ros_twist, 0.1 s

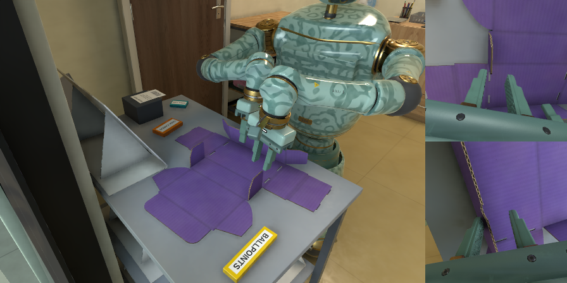R 535 -27 64, 20 2 -98, 98 1 20, 40. L 648 96 95, 1 -12 -99, -16 -98 12, 29. Base. Camera 1159 381 534, -62 -55 -55, -66 75 0

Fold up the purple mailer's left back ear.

right_twist: {linear: {x: -0.056, y: -0.026, z: -0.040}, angular: {x: 0.45, y: 0.14, z: 0.10}}
right_gripper: {position: 0.040}
left_twist: {linear: {x: -0.136, y: 0.042, z: 0.042}, angular: {x: 0.23, y: -0.11, z: -1.03}}
left_gripper: {position: 0.023}
cmd_vel: {linear: {x: 0.000, y: 0.000}, angular: {z: 0.00}}
